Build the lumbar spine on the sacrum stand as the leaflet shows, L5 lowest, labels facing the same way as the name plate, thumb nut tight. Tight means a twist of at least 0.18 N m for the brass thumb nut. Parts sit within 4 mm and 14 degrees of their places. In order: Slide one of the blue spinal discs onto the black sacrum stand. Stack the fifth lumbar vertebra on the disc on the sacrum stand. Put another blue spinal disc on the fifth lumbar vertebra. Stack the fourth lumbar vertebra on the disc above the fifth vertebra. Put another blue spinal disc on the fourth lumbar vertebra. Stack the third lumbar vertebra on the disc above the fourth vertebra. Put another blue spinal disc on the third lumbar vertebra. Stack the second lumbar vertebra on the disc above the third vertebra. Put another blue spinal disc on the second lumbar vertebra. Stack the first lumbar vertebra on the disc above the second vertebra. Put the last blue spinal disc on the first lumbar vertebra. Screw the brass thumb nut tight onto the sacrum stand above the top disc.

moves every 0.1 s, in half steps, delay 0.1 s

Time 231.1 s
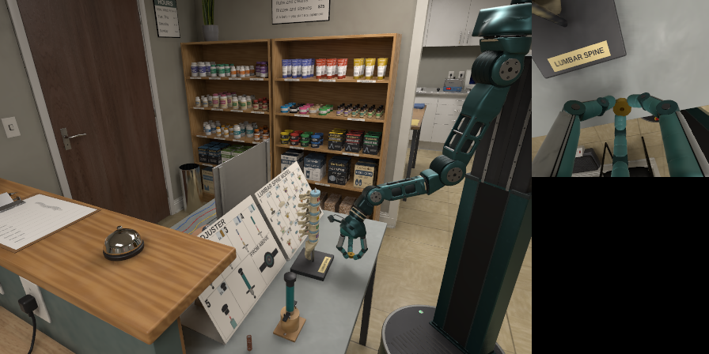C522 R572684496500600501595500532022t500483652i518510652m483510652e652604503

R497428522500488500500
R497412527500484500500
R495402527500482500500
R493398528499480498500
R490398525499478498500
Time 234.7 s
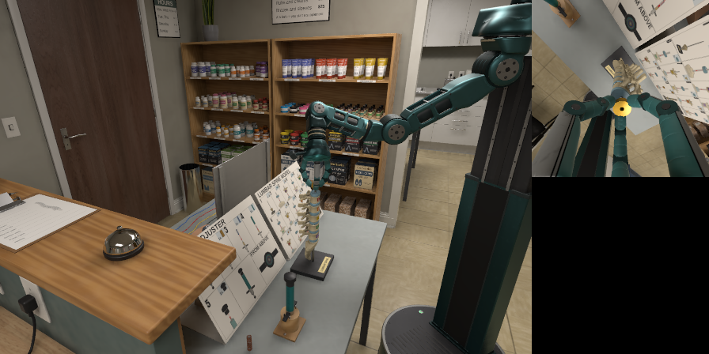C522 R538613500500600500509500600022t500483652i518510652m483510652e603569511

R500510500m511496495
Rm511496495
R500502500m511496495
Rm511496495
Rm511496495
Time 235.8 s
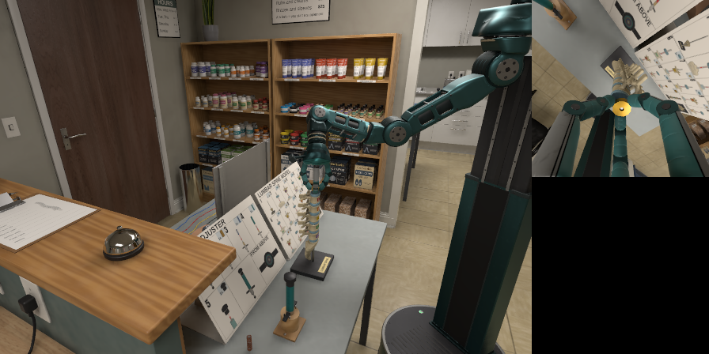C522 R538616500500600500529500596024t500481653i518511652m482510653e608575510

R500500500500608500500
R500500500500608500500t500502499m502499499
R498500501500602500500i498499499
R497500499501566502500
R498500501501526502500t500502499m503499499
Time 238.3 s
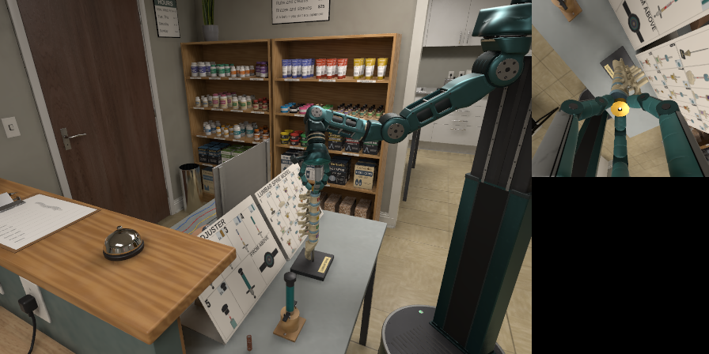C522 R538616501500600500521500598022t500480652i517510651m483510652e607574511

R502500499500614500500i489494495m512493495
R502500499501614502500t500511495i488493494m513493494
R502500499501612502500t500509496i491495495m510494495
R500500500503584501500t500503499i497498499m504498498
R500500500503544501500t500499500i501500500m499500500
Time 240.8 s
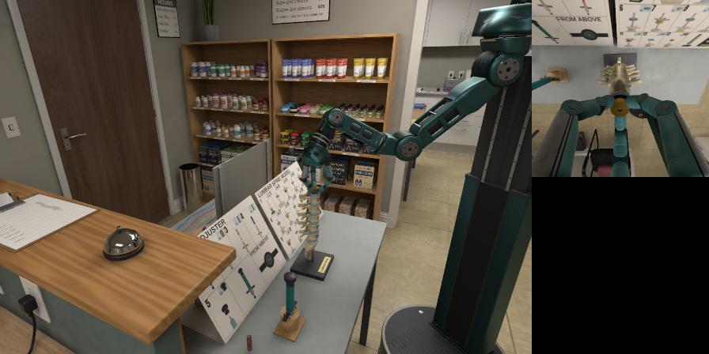C522 R538616501500600499590500545021t500481652i516509651m483510651e615583506

R499500498502486499500t500499500
R500500500500428500500t500498500i501501500m499501500
R501500502500394500500
R501500502500386500500i500500499
R498500501500386500500
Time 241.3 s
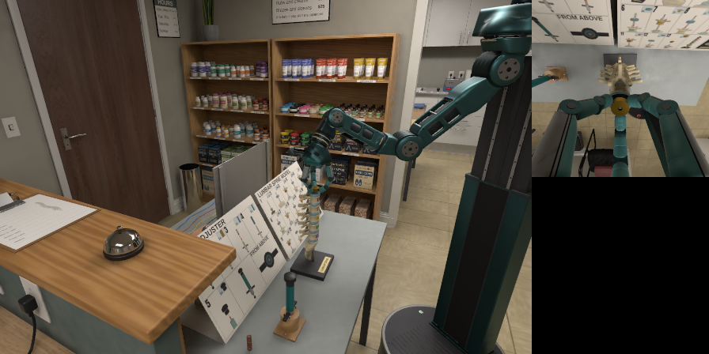C522 R538616501500600501570500571026t500478652i518510652m481511652e611579509

R498500501500386500500
R500500500498386501500
R500498500497388499500i501501501
R500498500497414499500t500501500m501499500
R499498498500452500500t500506498i494497498m507496497
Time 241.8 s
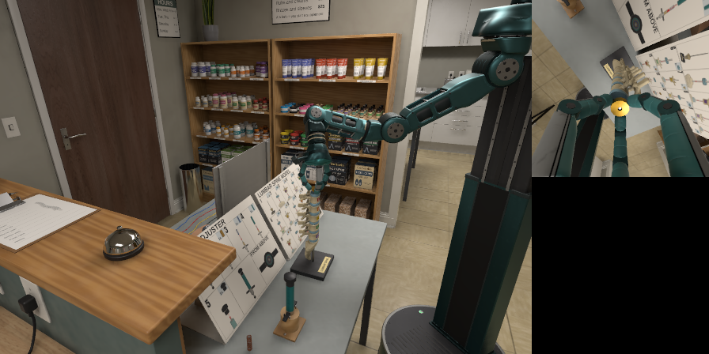C522 R538616501500600500486500599027t500477652i518511651m481511652e601565511

R500502500502514499500t500511496i487493494m513492494
R500500500502570499500t500512494i486492492m514492492
R500500500500602500500t500511495i488493494
R503498501498614501500
R503498501499614503500m514492493
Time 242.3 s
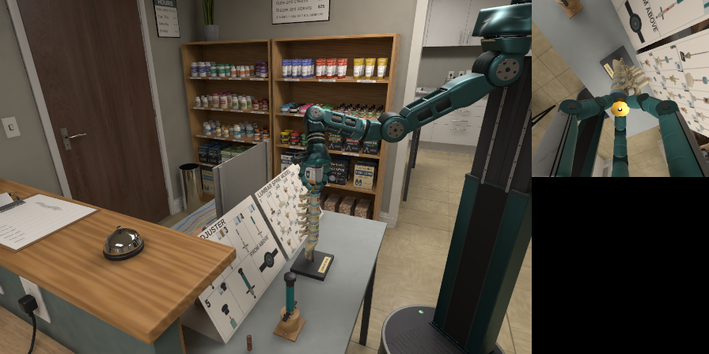C522 R538616501500600501517499599021t500480651i516509651m484510651e606573511

R502498499501616502500
R502498499500614500500
R500498500500614500500
R499498498500582500500
R499498498501538502500
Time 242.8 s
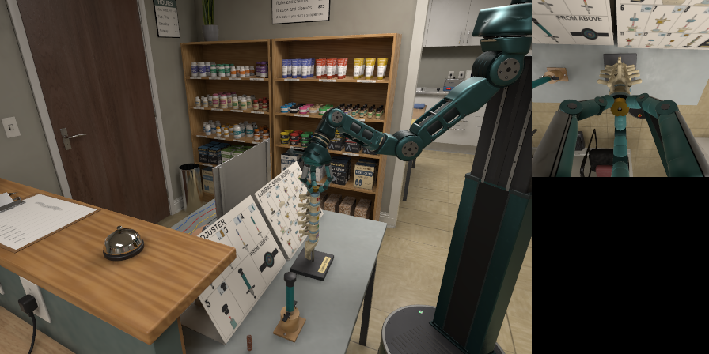C522 R538616501500600500592500538022t500480651i516509651m484510651e615584505

hold
hold
R500498500500510500500t500507497i492496496m509494495
Rt500502499i498499499m502499499
R499498498502468499500t500499500i501500500m499500500
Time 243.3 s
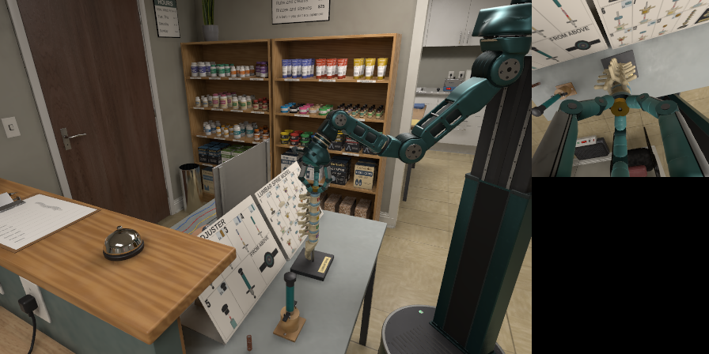C522 R538616501500600500596500528022t500480651i516509651m483510651e616584505

R500500500502418499500t500499500i501501500
R500500500499392498500
R501500502497386499500
R498500501498384501500
R500502500498384501500
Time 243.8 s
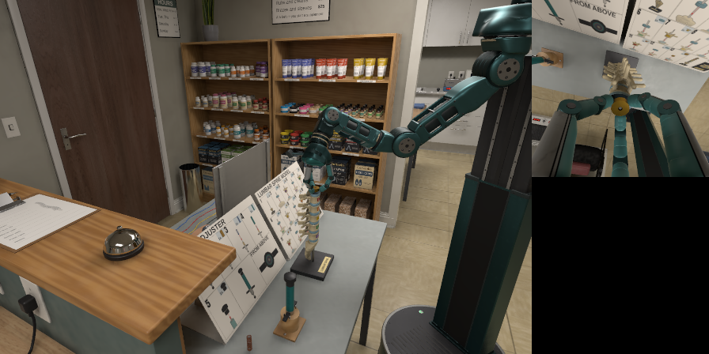C522 R538616501500600501551499586026t500479652i518511651m482510652e608576510

R500500500499386498500
R500498500499392498500t500501501i500500501m498501501
R499498498497420499500t500501500i499499500m502499500
R500500500500462500500t500506498i493496497m508495497
R500500500500526500500t500511495i487492493m514492493
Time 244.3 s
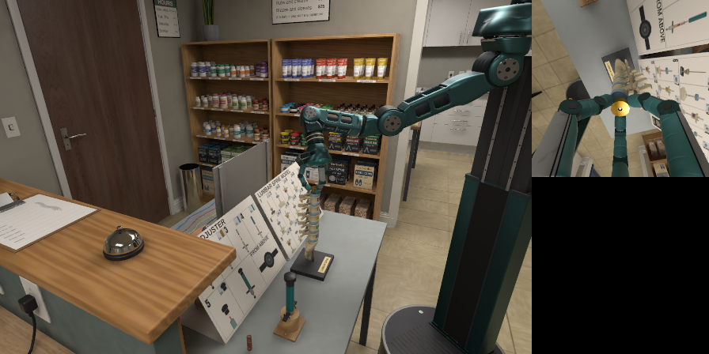C522 R537616500500600500468500595025t500479652i518510652m482511652e598559511

R500498500500578500500t500509496i489494495m512493494
R503498501500606500500t500506497i493496497m510494495
R503498501500614500500t500506497
R502498499500614500500t500508496i491495495m512493494
R502498499501614502500t500510496i489494494m513492493
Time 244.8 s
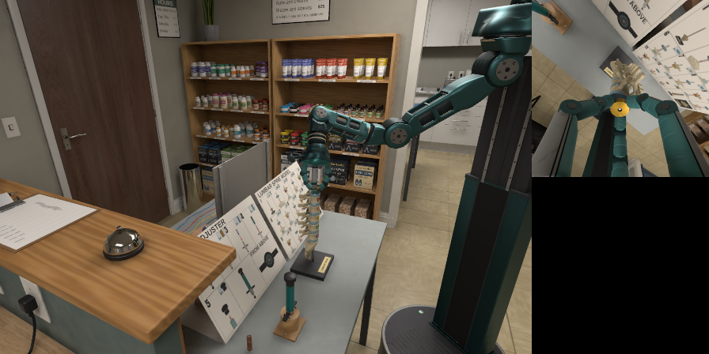C522 R537616501501600500541500591022t500480651i516509651m483510652e609577510

R502498499501614502500m514492492
R502498499501612502500t500508497i491495495m511493494
R501498497501584502500t500503498i496498498m504497498
R499498498501542502500t500499500i501500500m499500500
R499498498502478499500t500498500m499501500
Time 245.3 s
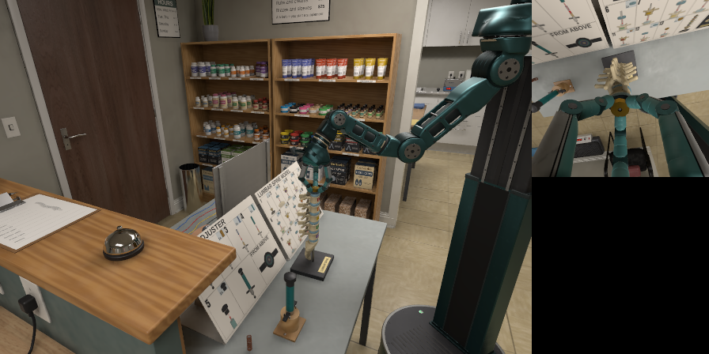C522 R538616501500600500596500527023t500480651i516509651m483510652e616584505

R500500500502422499500t500499500
R500500500502392499500i499500500
R500500500500386500500
R498500501498384501500
R498500501497386499500i499499499
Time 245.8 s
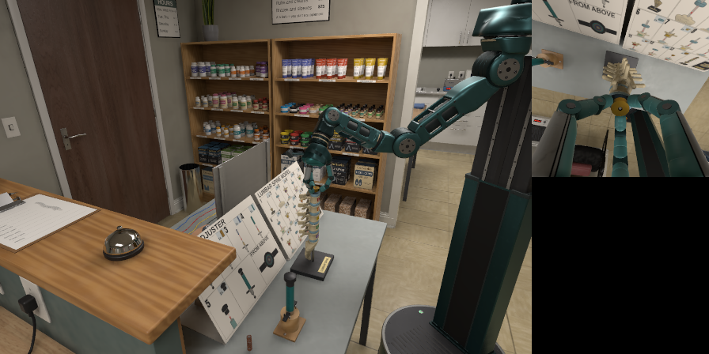C522 R538616501500600501561499580026t500479651i518510652m481511652e611579509

R500500500499386498500t500501500
R500498500500390500500t500498501i500500501m499501501
R499498498498418501500t500502500i497498500m504498499
R501498497500458500500t500507497i491495496m510494496
R502500499500520500500t500513495i485491492m516491492
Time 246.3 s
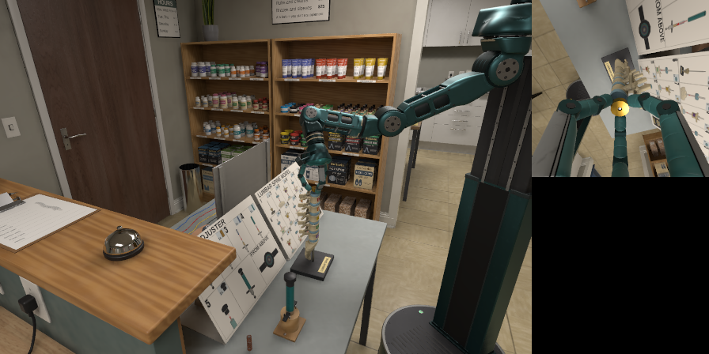C522 R537616500499600500471500596026t500478652i517510652m481511652e598561511

R500500500500574500500t500510496i488493494m513493494
R501500502500604500500m513493493
R503500501500612500500i487493493m514492492
R502500499500614500500t500510496m515492492
R502500499500616500500
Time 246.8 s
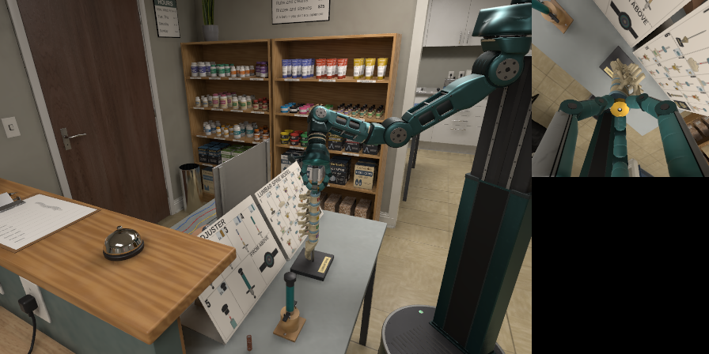C522 R538616501500600500539500592021t500480651i515509651m483510651e609577510

R502500499501616502500
R502498499501612502500t500508496i489494494m512493494
R501498497501584502500t500504499i495497498m505497498
R499500498500548500500t500499500i501500500m499500500
R499500498502486499500
